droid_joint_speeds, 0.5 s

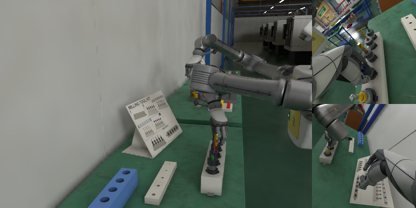R joints 56 82 -24 101 117 -85 -29, 587 -388 354, 0 0 -100, 40 92 0, 8, tips 17 34 123, 18 68 124, 7 47 80, -11 43 71. L joints 100 10 -88 98 121 -99 -136, 429 -87 128, 0 -1 -100, 49 -87 1, 37, tips 14 -24 134, 26 -77 135, 6 -77 135, -11 -43 66. Torso joints 761. Base. Camera 341 1155 627, 29 -92 -25, -96 -29 -2

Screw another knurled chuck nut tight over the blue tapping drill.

[0.00, 0.00, 0.00, 0.00, 0.00, 0.00, 0.00, 0.92, 0.000, 0.000, 0.000, 0.000, 0.000, 0.000, 0.000, 0.000, 0.000, 0.000, 0.000, 0.000, -0.10, 0.36, 0.01, 0.00, 0.42, 0.79, 1.31, 0.60, -0.001, 0.006, 0.000, 0.000, -0.008, 0.000, 0.000, -0.005, 0.000, 0.000, 0.000, 0.000, 0.000, 0.000, 0.000, 0.000]
